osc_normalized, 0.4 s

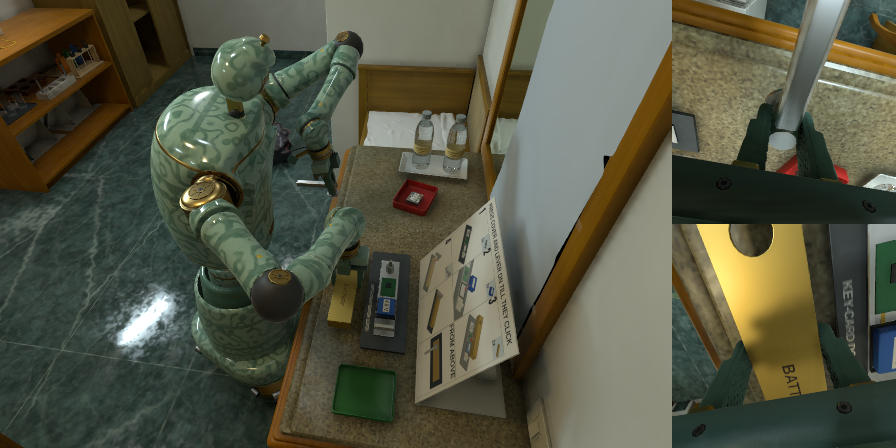R 413 -217 54, 0 -1 -100, 100 -7 0, 58. L 347 85 127, 23 -2 -97, 6 100 0, 22. Base. Camera 484 -907 930, -10 72 -69, 99 10 -3

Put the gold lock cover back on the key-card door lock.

[0.367, -0.025, 0.239, 0.000, 0.000, 0.000, 0.14, 0.000, 0.000, 0.000, 0.000, 0.000, 0.000, 1.00, 0.000, 0.000, 0.000]
